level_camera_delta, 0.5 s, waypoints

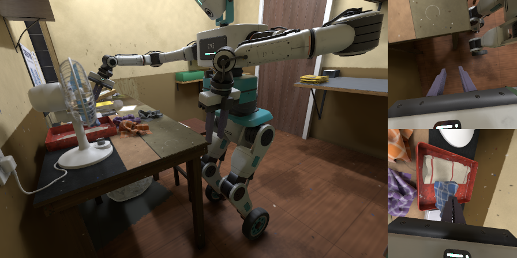R -587 225 1002, -48 83 -29, -71 -56 -44, 3. L 57 273 588, -11 98 17, 84 0 54, 40. Base. Camera 1134, -2 38 93, 100 6 0

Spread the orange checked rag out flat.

R585457484503499495501 L500500500 B500500500
